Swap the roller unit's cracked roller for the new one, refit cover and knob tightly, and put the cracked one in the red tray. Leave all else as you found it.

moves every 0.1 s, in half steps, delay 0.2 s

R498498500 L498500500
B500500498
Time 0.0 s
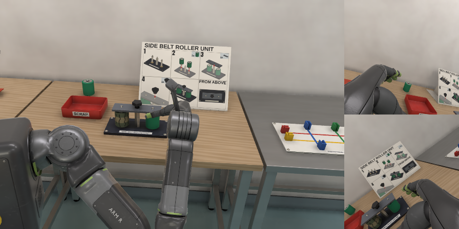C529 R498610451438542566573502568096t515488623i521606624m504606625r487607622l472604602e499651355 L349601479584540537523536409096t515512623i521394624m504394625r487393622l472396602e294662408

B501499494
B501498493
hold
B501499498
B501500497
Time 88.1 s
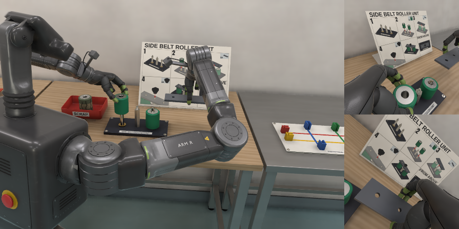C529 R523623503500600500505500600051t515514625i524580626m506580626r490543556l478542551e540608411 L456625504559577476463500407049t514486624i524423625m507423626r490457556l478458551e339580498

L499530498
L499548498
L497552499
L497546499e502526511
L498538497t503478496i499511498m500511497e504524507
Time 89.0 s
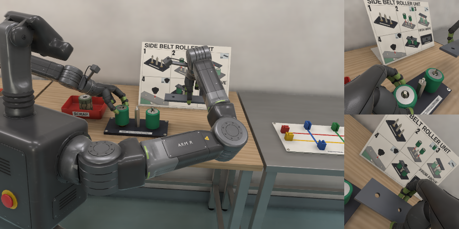C529 R523623503500600500505500600051t515514625i524580626m506580626r490543556l478542551e541608411 L456639504559577476462500407050t515487624i524422625m507422626r490457556l478458551e341588501

Lt500501500i500498500m500497500
Lt500505500i500495500m500494500r500501501l500501501
L499498498t500507500i500491500m500491500r500501502l500500503
Li500493500r500502506l500501504
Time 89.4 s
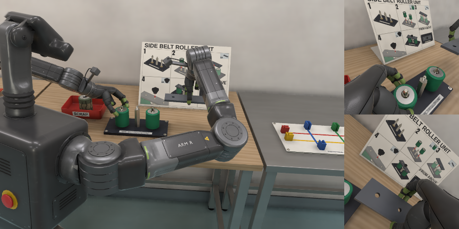C529 R523623503500600500505500600051t515514625i524580626m506580626r490543556l478542551e540608411 L456640504559577476462500407055t515489624i524420625m507419626r490457556l478458551e341588502

Lt500502500m500496500r500501504l501503504
L497494499r501503504l501502505
L493478500r501502503
L489456502r500501503
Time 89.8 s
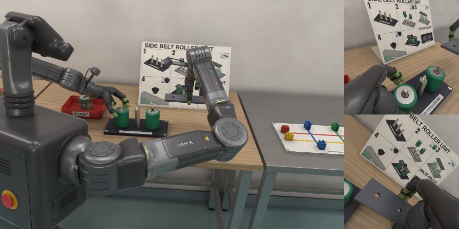C529 R523623503500600500505500600051t515514625i524580626m506580626r490543556l478542551e541608411 L456640504559577476463500407069t515495624i524412625m507411626r490459561l478461556e341588502

L483426503l501500502
L477408505501500502500t500497500i499504500m500503500r500499503e472448473
L462410500503496510500t500491500i499509500m500509500r500499502e472438466
R493496497 L449428489505492520500t500488500i500512500m500512500
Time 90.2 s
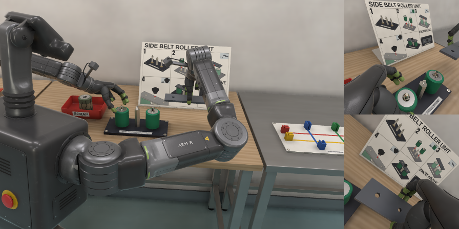C529 R523623503500600500505500600051t515514625i524580626m506580626r490543556l478542551e541608411 L454631505560577476463500407068t515495624i524412625m507411626r490461564l479461559e337582498

R477496497 L440462478507488531500t500499500i500501500m500501499
R454496498 L435492474507488535500t501488499i500506500m500506499r500499499l500500498
R423498497 L432516473508486537500t500499500i500503500m500504500r500499500l500500499
R400498497 L429524475509486539500t500496500m500505500l500500501
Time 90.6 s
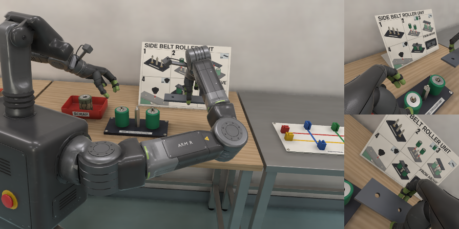C529 R521623503500600500505500600051t515514625i524580626m506580626r490543556l478542551e540608412 L444620504550585482468499405052t515487625i524420625m507419625r490460566l479461560e333572492

R383498496500498500500e481492537 L424530476509486539500t501490498i500506499m500505499r499500500l500499500e501470483
R376500496e475488543 L420538476509486539500t502475495i499512498m499511497r500500497l500500498e500474484
R374502497502498499500 L414546477509486539500t500501500i500499500m500499500r500501500l501500500e497482488
R377508498 L413554480509486539500m500496501r500500501l500501501e501490495
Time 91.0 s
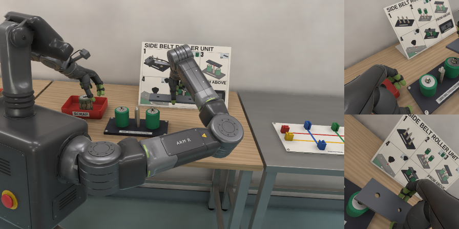C529 R502623503500600500504500600051t515514625i524580626m506580626r490543556l478542551e537607418 L430626500529595491477498403035t515477624i524427625m507426625r490459566l479460559e332567489

R385510500 L418558484507488535500r500500502e503496498
R398516501 L429558487506490529500
R427522500 L452552490505492520500
R457526498 L474542492
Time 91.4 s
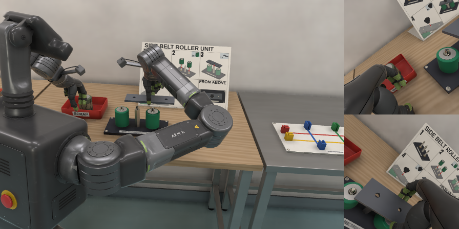C529 R480625503501600501504499600051t515514625i524580626m506580626r490543556l478542551e530606428 L414636497507600498486499401040t515480624i524425625m506425625r490460566l478461560e331566488

R485516498 L494524494
L500508496501500502500
L501498497
hold
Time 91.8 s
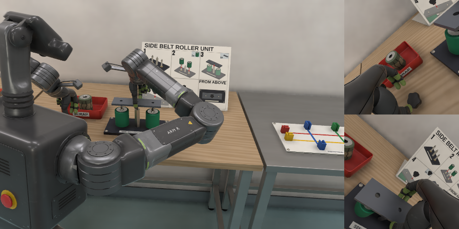C529 R472629504501600501504499600051t515514625i524580626m506580626r490543556l478542551e528608431 L409643496501600500488500401041t515481624i524425625m506425625r490460566l478461560e333568490

R501498497
hold
hold
R503498498 L503498498
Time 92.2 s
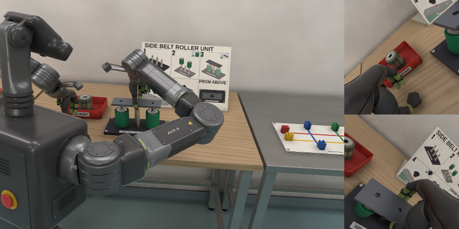C529 R472630504501600501504499600051t515514625i524580626m506580626r490543556l478542551e528608431 L408643496500600500488500401041t515481624i524425625m506425625r490460566l478461560e333568490

hold
hold
hold
hold
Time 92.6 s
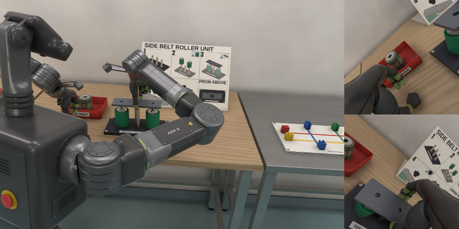C529 R473630504501600501504499600051t515514625i524580626m506580626r490543556l478542551e528608430 L409643496500600500488500401041t515481624i524425625m506425625r490460566l478461560e334568490

R498500497
R498504497500502500500
R497506495
R500506496
R501504497
R501506497
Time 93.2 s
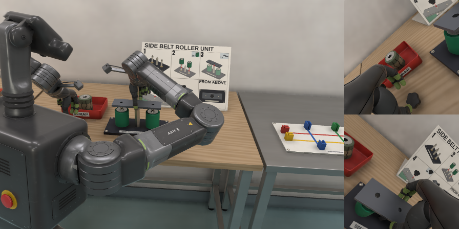C529 R472631503501600500505500600051t515514625i524580626m506580626r490543556l478542551e528609430 L409643496500600500488500401041t515481624i524425625m506425625r490460566l478461560e334568490

R499506498
R499508498
R501508497
R501510497
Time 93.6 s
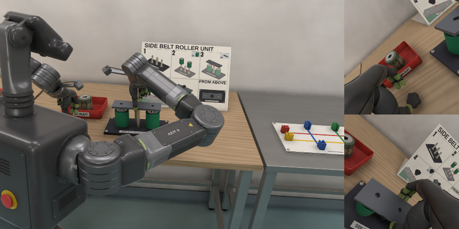C529 R472633503501600501505499600051t515514625i524580626m506580626r490543556l478542551e528610430 L409643496500600500488500401041t515481624i524425625m506425625r490460566l478461560e334568490

R501510497
R499508498
R499504498
hold
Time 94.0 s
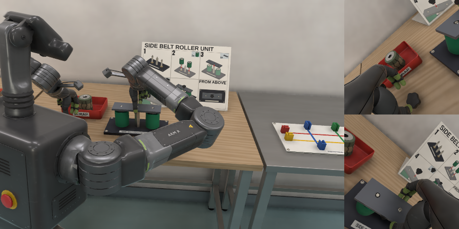C529 R472635503501600500505500600051t515514625i524580626m506580626r490543556l478542551e529611430 L409643496500600500488500401041t515481624i524425625m506425625r490460566l478461560e334568490

hold
R501500497t500508499i499496500m500495499 L499510498
Rt501500500i500499500m500499500 L500522496
Rt500499500i500501500m500501500 L500536496
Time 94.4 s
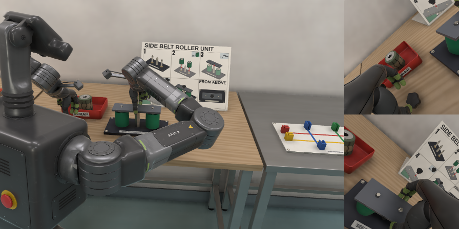C529 R472636503501600501505499600051t515514625i523580626m506580626r490543556l478542551e529611430 L409643496500600500488500401041t515481624i524425625m506425625r490460566l478461560e334568490

Rt500498500i500502500m500502500 L501540495t500499500i500501500m500501500e519510516
Rt500498500i500502500m500502500 L501536497t500495500i500502500
Rt500498500i500503500m500503500 L501528497t500497500m500502500
Rt500493500i500507500m500507500r500498504l500499503 L502520499t500496500i500505500m500504500
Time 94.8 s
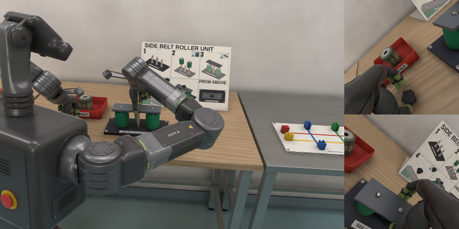C529 R472636503501600500505500600056t515511625i523582626m506582626r490543556l478542551e529612430 L409651496500600500488500401039t515480624i524426625m506425625r490460566l478461560e337570493

R499498498t500494500i500506500 L502516499498500501500t500496500m500504500
Rt500496500m500504500r500498507l501498506 Li500505500m500504500
Rl500499504 L501502497500500500500t500499500i500501500m500502500
Rl500500503 Lt501486496i499507498m500506498r500500499l501499499
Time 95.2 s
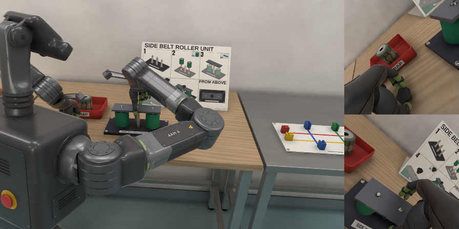C529 R472636503501600500505500600068t515505625i523588626m507589626r490541560l478540554e529612430 L409654496500600499488499401031t515476624i524430625m506429625r490460566l478461560e339572495

Rr500500502l500500502 Lt503470490i498514496m499513495r500500497l501500497
Rr500500502 L499498498t504462484i498519494m499518493
Rr500500502 Lt504464485m499518493r500500497l501500497
Rr500500502l501500501 Li497519494m500519493r500500497l501499497
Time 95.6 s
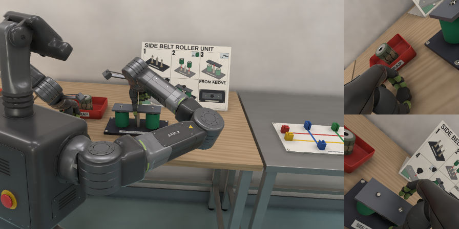C529 R472636503501600500505500600068t515505625i523588626m507589626r490541564l478539558e529612430 L409654496500600500488500401027t515473624i524432625m506430625r490460564l479461557e339572495

R499496498 Lt503468487i497517495m500518493
Lt502472490i498515496m500515495r500500497l500500498
Rl500500501 Lt502477492i499512497m500512496r500500497l500500498
Lt501482495i499510498m500510497l500500498
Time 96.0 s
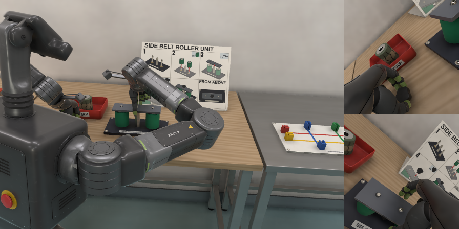C529 R472636503501600500505500600068t515505625i523588626m507589626r490541566l479539559e529612430 L409654496500600500488500401027t515473624i524432625m506430625r490460560l479460554e339572495

Lt501486496i498507498m500508497r500499498l500499498
Lt500489497i499506498m500507498
R501488497 Lt500491498i499505499m500505499r499499498
R501470497 Lt501487497i499507499m500507498r499499499l500499499
R509446495501502502500t500494500i500506500m500506500 L500488496500496500500t502479494i498510498m500511497
